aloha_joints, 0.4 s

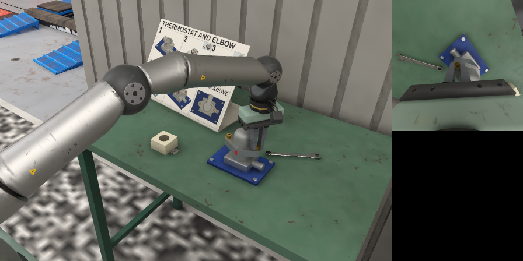R joints 12 62 -18 43 16 77 100, 711 -226 96, 0 0 -100, -82 57 0, 12. Torso joints 528. Base. Camera -43 -569 704, 66 49 -57, 59 -81 0
[0.212, 1.078, -0.316, 0.755, 0.288, 1.343, 1.745, 0.11, 0.528, 0.000, 0.000, 0.000]

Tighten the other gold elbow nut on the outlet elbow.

[0.250, 1.065, -0.207, 0.763, 0.187, 1.331, 1.121, 0.24, 0.528, 0.000, 0.000, 0.000]
